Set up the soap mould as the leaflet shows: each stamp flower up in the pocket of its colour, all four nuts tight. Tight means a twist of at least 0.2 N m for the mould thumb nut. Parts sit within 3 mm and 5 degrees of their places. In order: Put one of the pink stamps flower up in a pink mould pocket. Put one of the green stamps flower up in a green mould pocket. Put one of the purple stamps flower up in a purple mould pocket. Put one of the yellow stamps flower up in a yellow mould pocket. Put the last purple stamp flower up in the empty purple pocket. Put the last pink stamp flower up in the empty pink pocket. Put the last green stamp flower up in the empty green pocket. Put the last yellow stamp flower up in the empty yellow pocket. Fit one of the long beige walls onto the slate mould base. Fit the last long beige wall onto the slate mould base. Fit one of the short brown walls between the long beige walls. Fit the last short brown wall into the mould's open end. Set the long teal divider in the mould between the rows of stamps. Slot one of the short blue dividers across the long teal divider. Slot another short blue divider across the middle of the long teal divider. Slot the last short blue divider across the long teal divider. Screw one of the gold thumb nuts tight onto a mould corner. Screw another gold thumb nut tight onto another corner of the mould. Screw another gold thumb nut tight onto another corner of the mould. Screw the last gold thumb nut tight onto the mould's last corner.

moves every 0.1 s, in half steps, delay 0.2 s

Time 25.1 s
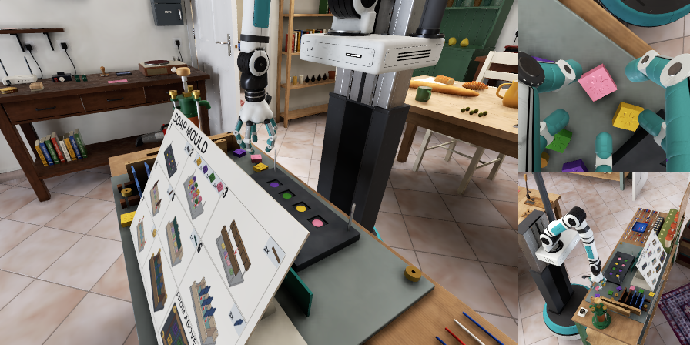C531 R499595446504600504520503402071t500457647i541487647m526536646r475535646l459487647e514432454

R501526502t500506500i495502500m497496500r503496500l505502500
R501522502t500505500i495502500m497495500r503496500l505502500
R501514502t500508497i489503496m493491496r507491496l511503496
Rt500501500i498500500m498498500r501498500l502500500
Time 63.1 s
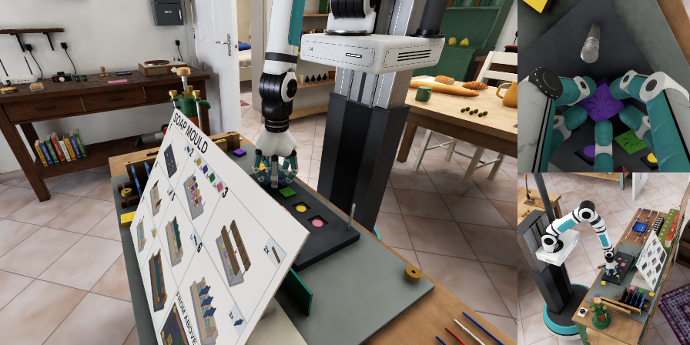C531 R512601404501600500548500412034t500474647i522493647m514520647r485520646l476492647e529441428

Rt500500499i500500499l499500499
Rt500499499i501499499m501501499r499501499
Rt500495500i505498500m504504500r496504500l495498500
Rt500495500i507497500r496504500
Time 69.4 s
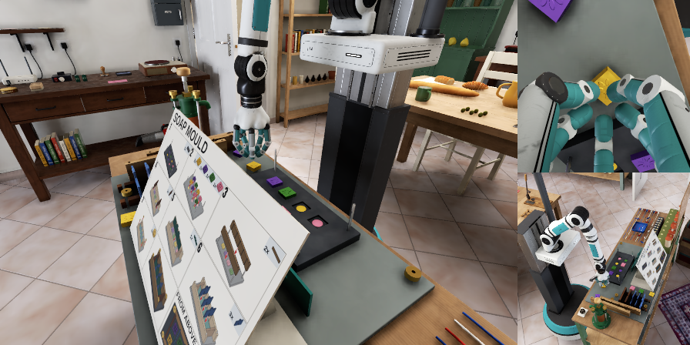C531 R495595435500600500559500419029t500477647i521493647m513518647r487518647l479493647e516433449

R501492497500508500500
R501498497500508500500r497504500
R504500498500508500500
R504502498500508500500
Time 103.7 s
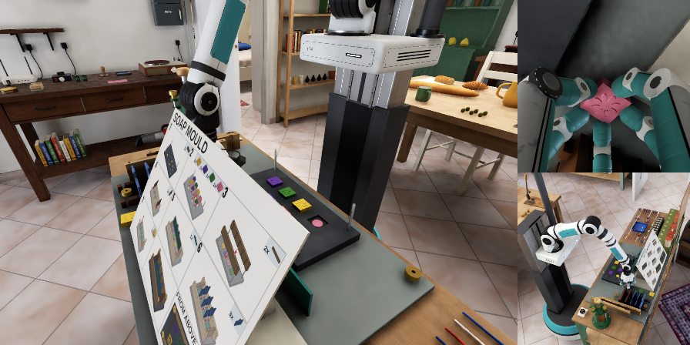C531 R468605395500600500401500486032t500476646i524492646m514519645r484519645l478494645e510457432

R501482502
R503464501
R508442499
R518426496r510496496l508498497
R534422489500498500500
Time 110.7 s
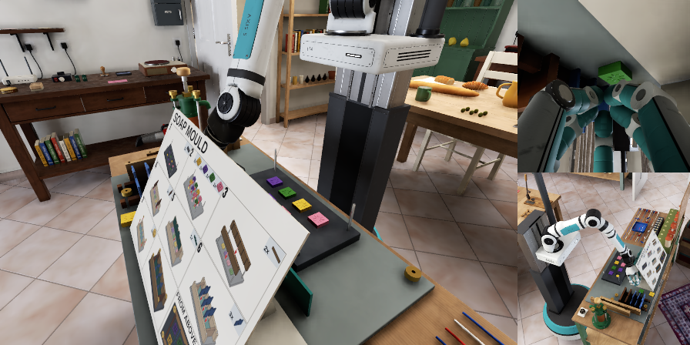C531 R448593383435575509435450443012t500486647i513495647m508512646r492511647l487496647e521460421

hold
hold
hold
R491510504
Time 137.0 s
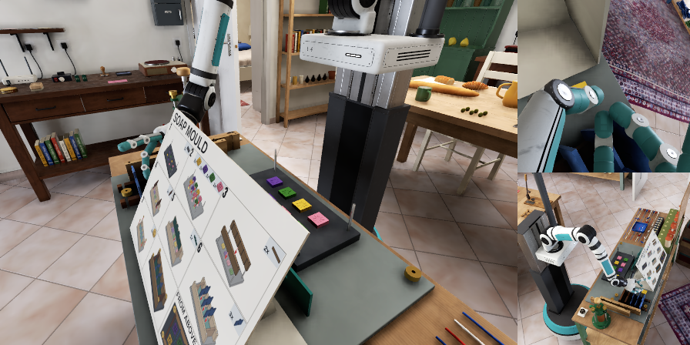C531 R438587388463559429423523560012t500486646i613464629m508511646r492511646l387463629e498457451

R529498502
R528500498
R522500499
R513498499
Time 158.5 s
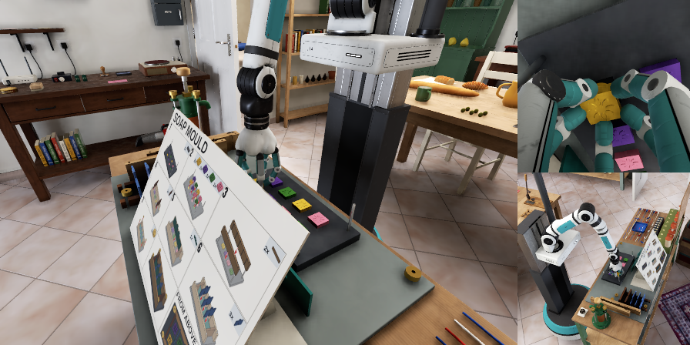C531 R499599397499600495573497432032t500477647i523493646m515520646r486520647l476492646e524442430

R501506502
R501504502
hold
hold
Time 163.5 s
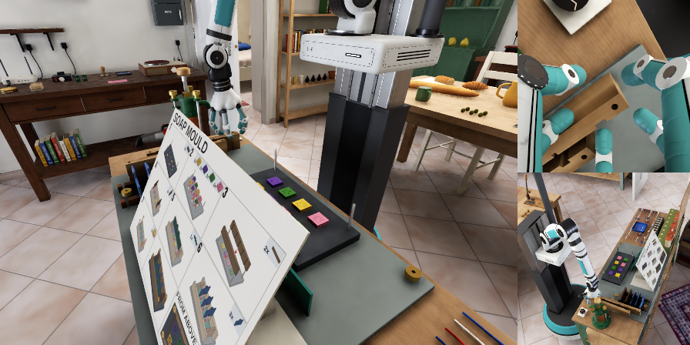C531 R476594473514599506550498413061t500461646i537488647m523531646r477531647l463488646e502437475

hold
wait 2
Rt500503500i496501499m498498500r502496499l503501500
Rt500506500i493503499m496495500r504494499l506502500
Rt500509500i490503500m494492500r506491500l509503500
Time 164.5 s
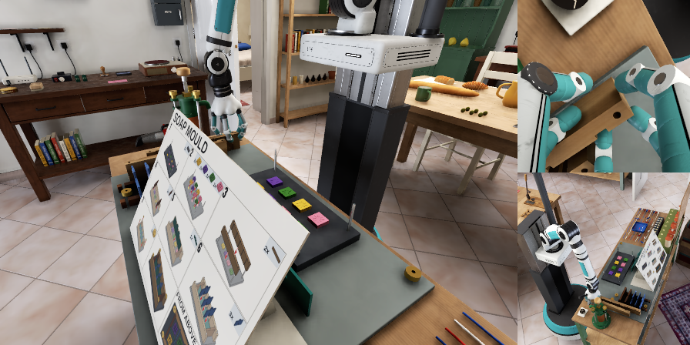C531 R476597473514599506550499413040t500474646i525492647m516523647r484523647l473490647e501439475

Rt500508494i484505490m490484489r514481490l516507490
Rt500517487i471510478m481471477r523469479l528511478
Rt500525482i464513469m477465468r525467469l534514470
Rt500518488i466516471m480469472r524470471l527517476
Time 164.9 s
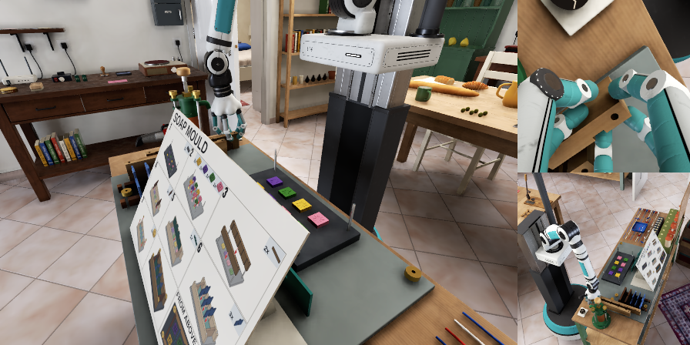C531 R476597473514599506549499413025t500484641i519489644m511519644r485518644l485489642e501439475

Rt500512492i476516478m485469474r521473474l521517480
Ri480515481m487469475
hold
Rm488469475r520473475
hold
R504498498
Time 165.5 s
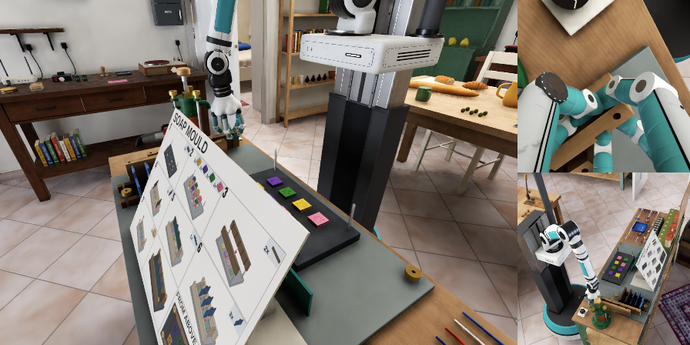C531 R476597473514599506549499413017t500489638i508489639m506519642r488515642l490489639e501439475

R505498496m488468475
R505498496r519472475
R503496497m489468475
R504496498
hold
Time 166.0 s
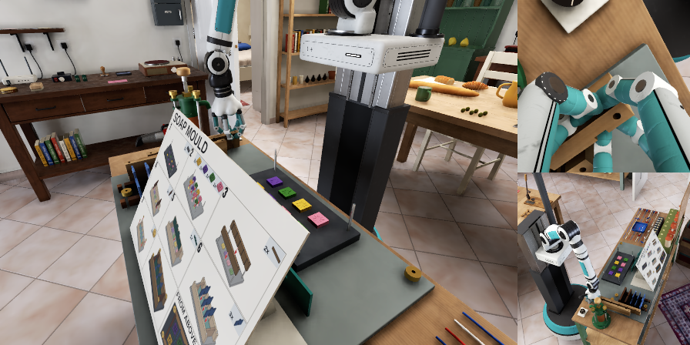C531 R477597472514599506549499413017t500489638i508489639m506519642r488515643l490489639e501438474

hold
Rm489467475
Rm490467475
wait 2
R506498504
R511496506r518472475
R518496512
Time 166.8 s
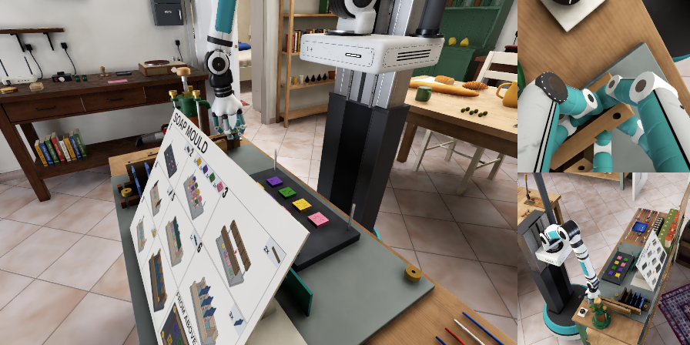C531 R477596472514599506549499413017t500489638i508489639m506518642r488515643l490489639e502438474

R527498516
R535498519m490467475
R538498522r517473476
R543498527
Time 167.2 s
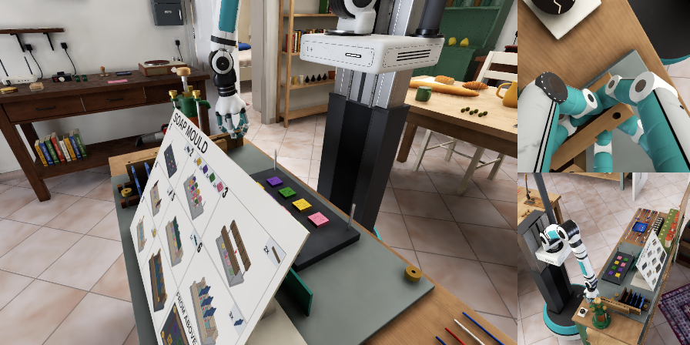C531 R483596475514599506549498413017t500489638i508488639m507518642r488515643l490489639e503437476

R545498528
R546496525m491467475
R546498525
R545498526r517473477
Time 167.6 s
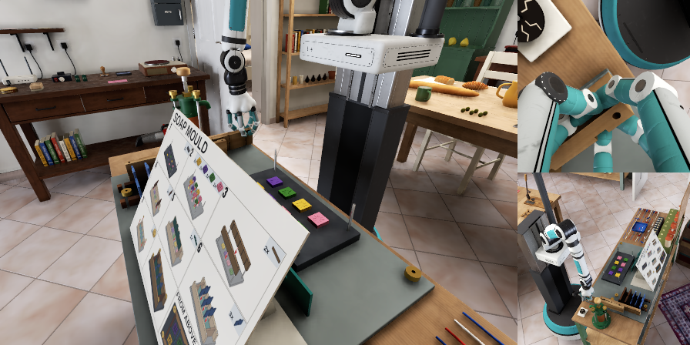C531 R492596480514599506549498413017t500489638i508488639m507518642r488515643l490489639e504434479

R541498523
R536496521r516473477
R530498517
R521500513
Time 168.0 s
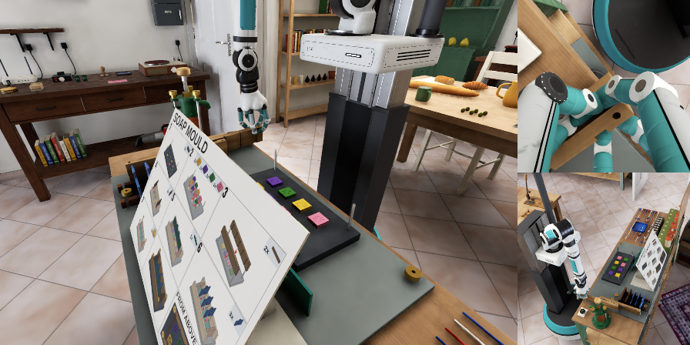C531 R501596485514599506549498413017t500489638i508488639m507518642r488515643l490489639e505433483

R514500507
R509498505m492466475r516473478
hold
hold
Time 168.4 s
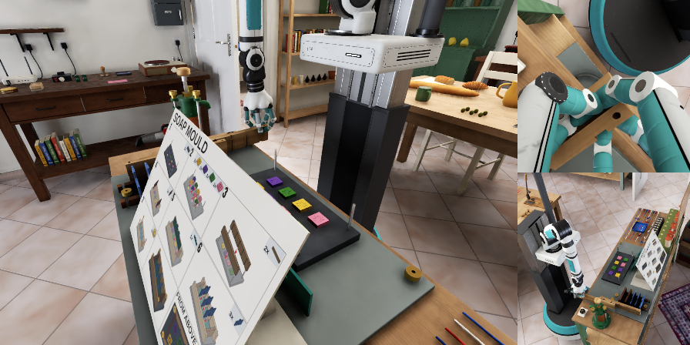C531 R504596487514599506549498413017t500489638i508488639m507518642r488515643l490489639e505433484

Rr515474478
Rt500509494i484512486m490473481r512479485l517511486
Rt500503498i494505496m497490495r504492496l506505496
R501500502t500499500i501500500m500500501r500500501l499500500
Rm501500500r500501500
Rm501500499
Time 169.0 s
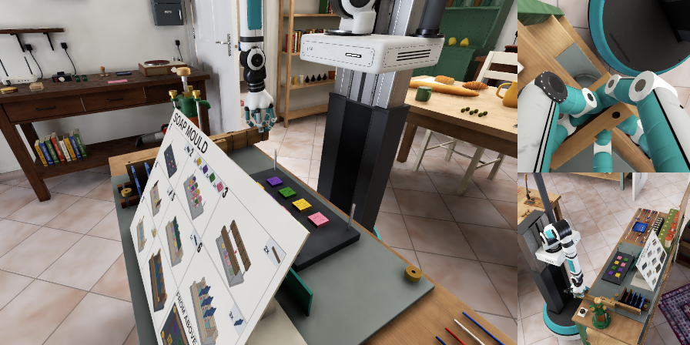C531 R504597487514599506550498413020t500487639i509487640m507519643r487516644l488488641e504433484

Rt500500499i500501499m501500499r500500499l501501499
Rt500498500i501500499m502501499r498501499l499500499
Rt500490503i511500502m507505501r494506500l491499502
Rt500482506i518500505m513511503r490513502l484498504
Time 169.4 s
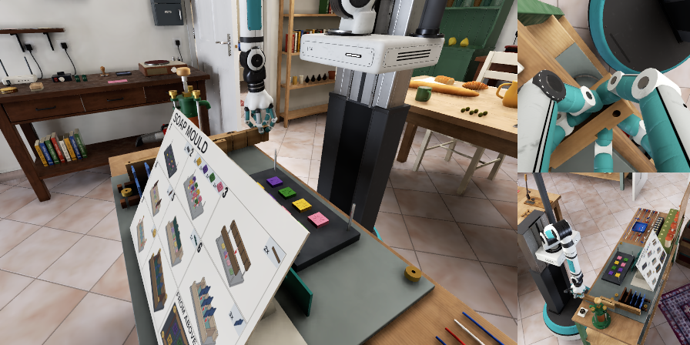C531 R504597487514599506550499413024t500486639i513486640m509521643r487518644l486487641e504433484

Rt500480506i520500505m513510503r488516502l481500505
Rt500485504i519501504r490514502l484501504
Rt500491502i511501502m504503501r497505501
Rt500495502r501500501l494501501
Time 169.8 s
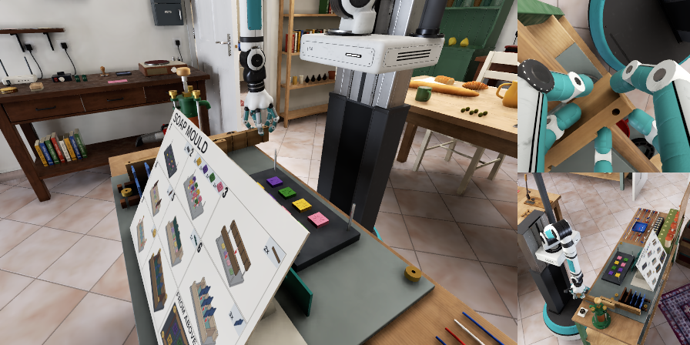C531 R504597487514599506550499413061t500465645i534487645m522531646r475533646l467488646e504433484

R501498502l497500501
hold
R501498502
hold
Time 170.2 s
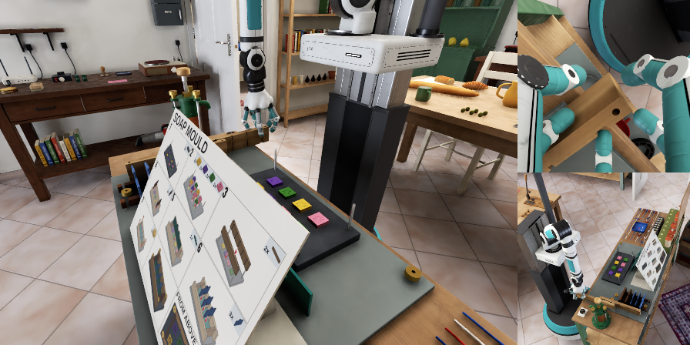C531 R504596487514599506550499413062t500461647i537488646m522531646r477532646l463488647e504433484

R501498502
hold
R500498504
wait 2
R501500502
hold
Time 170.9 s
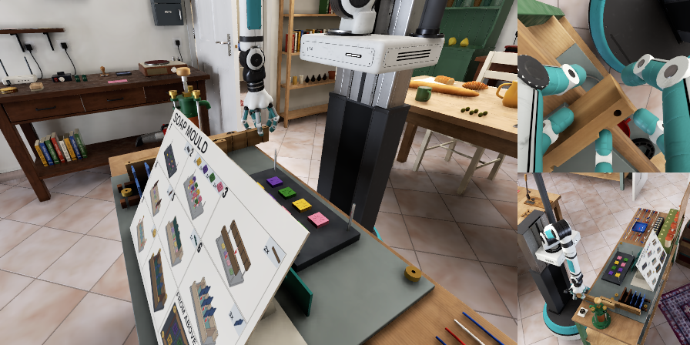C531 R503596488514599506550499413062t500461647i537488646m522531646r477532646l463488647e505433485

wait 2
R503486501t500496500i503499501m503503501r498503500l496499500
R503470501t500493500i507498501m505506501r496505500l493498500
R500458500t500490500i510497500m506508500r494508500l490497500
R497450497498500501500t500491500i509497500m506508500r495507500l491497500
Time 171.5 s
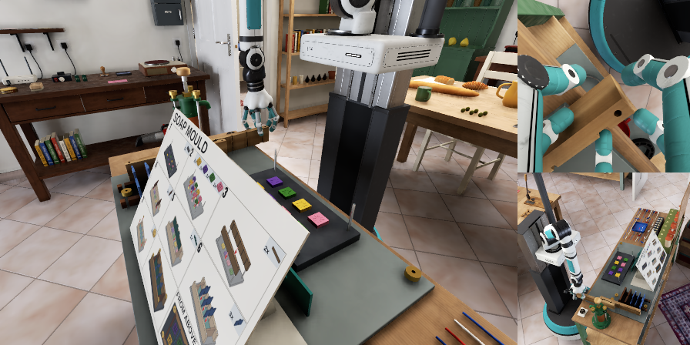C531 R504593488514599506550499413068t500458647i539487647m524534647r476534646l460487647e507430485

R484452489497500503500r496505500
R468458482498498505500m502503500
R444474468495496509500
R428488458494496511500i501500500
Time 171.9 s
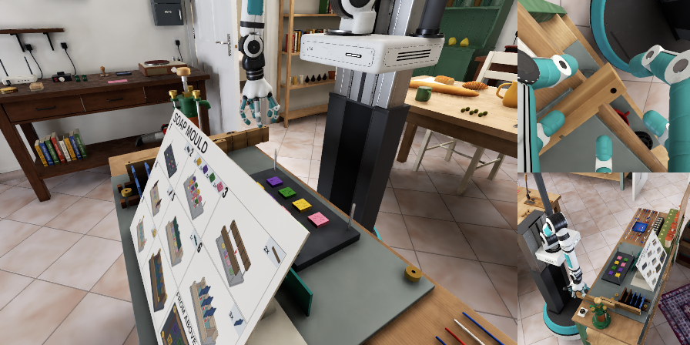C531 R500583486511599505550499414085t500449647i548484647m530541647r471540646l452484647e516422484

R428500456494496511500
R434508460494496511500
R452514471495498509500
R470514483496498506500
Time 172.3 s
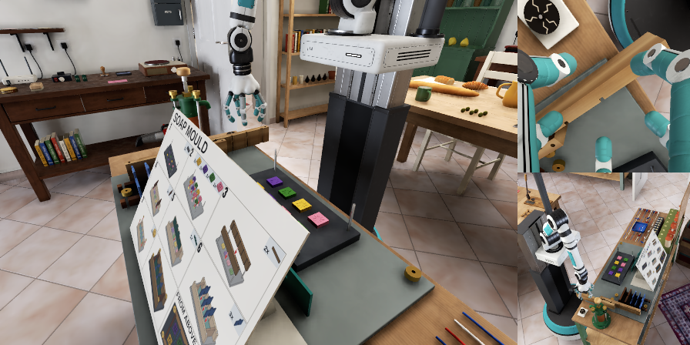C531 R486583477504600502553499415086t500449647i548484647m530541647r470541646l452484647e514424480

R489508494
hold
R503498501
hold
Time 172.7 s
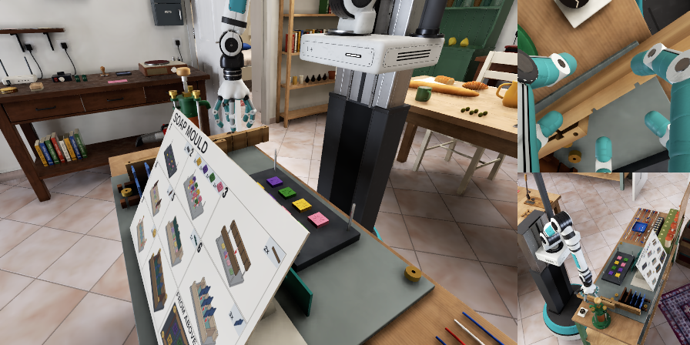C531 R480585474500600500554500416086t500449647i548484647m530541647r470541646l452484647e512426478

hold
hold
R501514502t500504500i497501500m498497500r502497500l503501500
R501530502t500507500i493502500m496494500r504495500l507502500
R501540502t500510500i490503500m494492500r506492500l510503500
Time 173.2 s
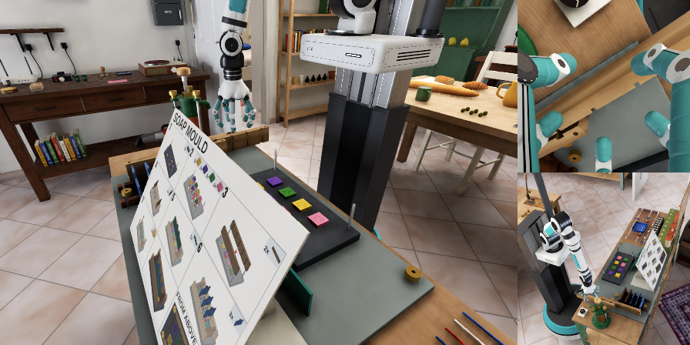C531 R480586474500600500554500416085t500450647i548484647m530541647r470541646l452484647e511427478

R503542501t500511500i489504500m493491500r507491500l511504500
R503534501t500512500i489504500m493490500r507490500l512504500
R503522501t500512500i489504500m493490500r507490500l512504500
Rt500511500i488504500m493490500r507490500l512504500
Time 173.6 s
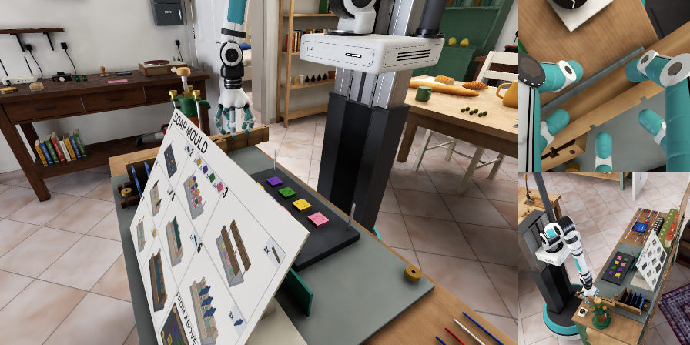C531 R480594474501600500554500416065t500461647i538487647m524533647r476533647l462488647e505434477

Rt500511500i488504500m493490500r507490500l512504500
R500498500t500511500i488504500m492490500r507490500l512504500
Rt500503499i496502498m497495498r503496498l505502498
Rt500510493i484507489m489484489r511485489l516507489
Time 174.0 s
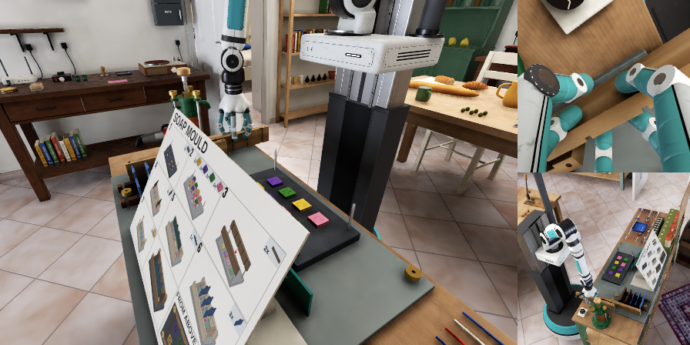C531 R480596474500600500554500416038t500476647i525490648m516523648r484523648l476490648e504435477

R501500502t500518486i471512477m481472476r519473477l529512477
Rt500525481i464515469m477466467r523466468l535516469
Rt500517487i472516475m480469471r519469472l527517475
R504496498t500513491i478516481m484470474r515470475l523518479
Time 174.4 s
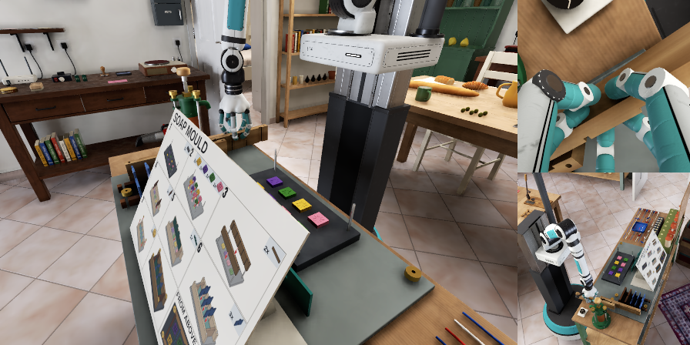C531 R480597474500600500554500416019t500488638i511488639m508518643r493519642l489489640e504435477

Ri478515481m485470475r513470476l522518480
R505498496
R505498496i478515480
Rm486469475l522519479
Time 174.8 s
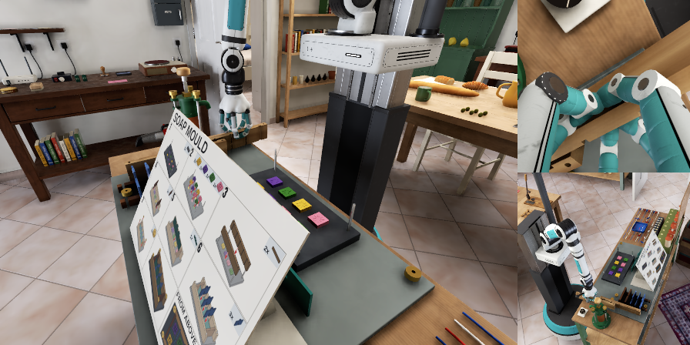C531 R480597473500600500554500416018t500489638i510489639m508518642r493519642l489489640e504435477

Rt500513491r512469476
Ri477516479
Rm487469475
Ri478515480l521520479
hold
Rr511469476
Rm488468475r511468476
Rl521521479
hold
R500496500
R502484499
R503468501r510468476l521522479
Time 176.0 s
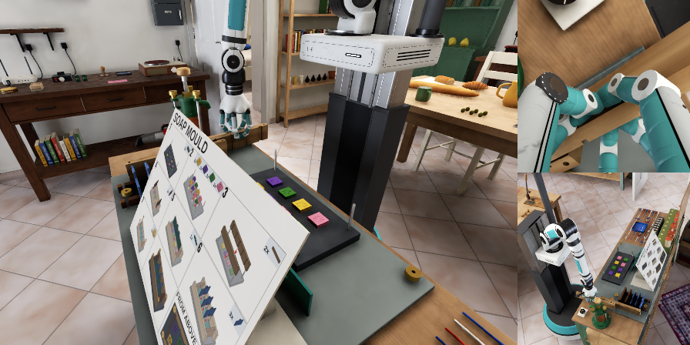C531 R480597473500600500554500416018t500489638i510489639m508518642r493519642l489489640e504435476

R503456501m489467475
R501448502r510467475
R500444500
R502440499l521523478
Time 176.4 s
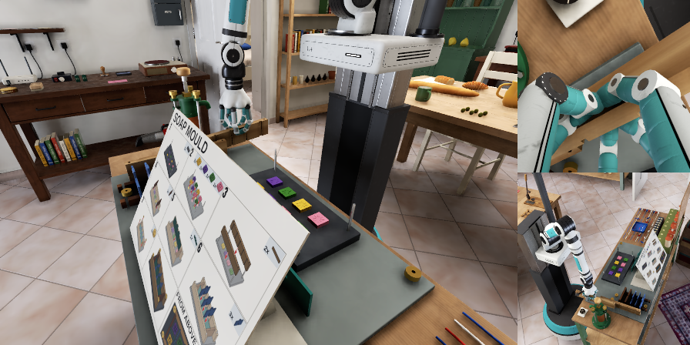C531 R480588473500600500554500416018t500489638i510488639m508518642r493519642l489489640e510428477

R502432499500496500500
R503426492500490500500m490467475l520523478
R506430473498480501500r509467475
R509438452498472501500
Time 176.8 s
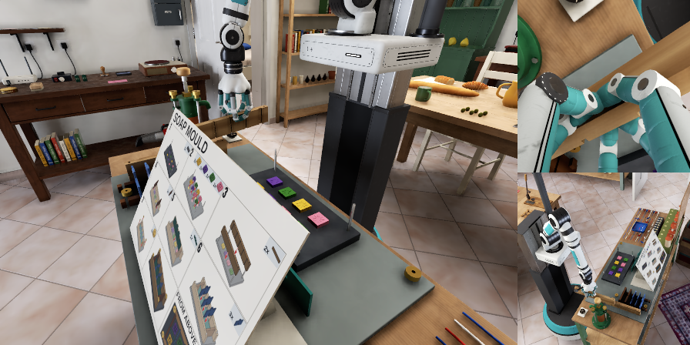C531 R480576472500600500555500417018t500489638i510488639m508518642r493519642l489489640e522418478

R511452436500468500500i478516480r509466475l520524478
R513464426500466500500
R514474424498466501500m490467475r508466475
R513480422498466501500
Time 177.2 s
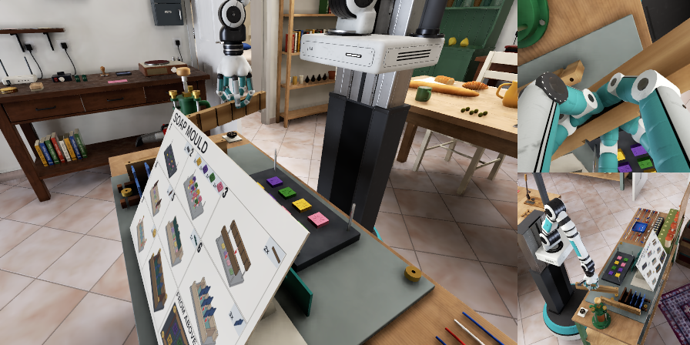C531 R483563458500600500574500433018t500489638i510488639m508518642r493519642l489489640e532413474

R513486422498466501500
R513488422497466499500
R514492424499464498500i477516479l520525478
R512494424497464499500m491466475r507465475
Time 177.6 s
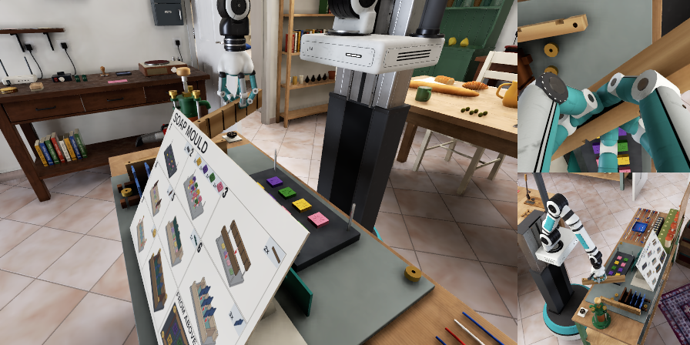C531 R486560441500600500589500454018t500489638i510488639m508518642r493519642l489489640e535413467

R513498426497464499500
R513502426499464498500i478516480m491467476
R512504424499464498500l520526478
R513506426497464499500
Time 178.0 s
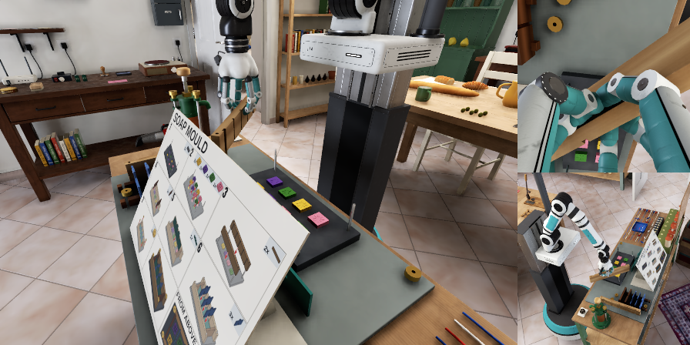C531 R488560424501600501598499481018t500489638i510488639m509518643r493519642l489489640e535415459

R513506426497464499500
R513508426499464498500m492466476
R515512425499464498500r506465475
R515516425499466498500l519526478
